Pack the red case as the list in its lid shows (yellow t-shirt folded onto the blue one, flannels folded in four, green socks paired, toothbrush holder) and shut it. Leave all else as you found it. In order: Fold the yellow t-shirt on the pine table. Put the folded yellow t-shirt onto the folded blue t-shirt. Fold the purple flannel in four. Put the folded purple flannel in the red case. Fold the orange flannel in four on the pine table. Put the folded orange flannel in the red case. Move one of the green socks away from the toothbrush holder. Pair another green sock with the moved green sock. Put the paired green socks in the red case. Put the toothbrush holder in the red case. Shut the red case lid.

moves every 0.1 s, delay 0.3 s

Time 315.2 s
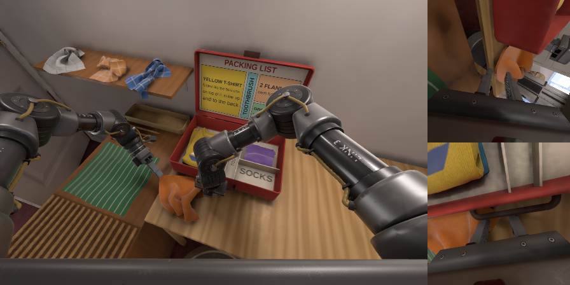C551 R498672324498599515595507471042e548572334 L445666338558564450549423459027e393571325 E500552

R499500500 L504504496
R498500501501500501489 L503502498
R497500501 L502501499
R498500501500500501495 L501500499500500499492
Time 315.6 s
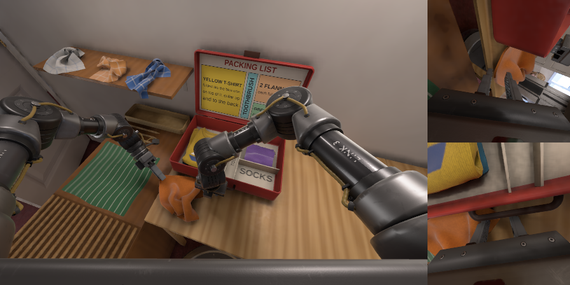C551 R498672325497599515596507472041e548572334 L447669336558564450549423458027e393573325 E500552

R497500501500500502500
R497501501501500502495 L500500500500500500485
R497501500501499502500
R498500500501499502495 L500500500500500500496
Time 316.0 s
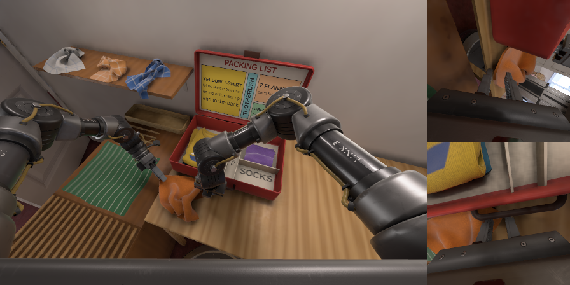C551 R497672325496599516596509472026e548572334 L448669336559564450549423458026e393573325 E500552

R498500501
R497500501500500501494 L500500500500500500495
R496500501499500500500
R497500501499501498495
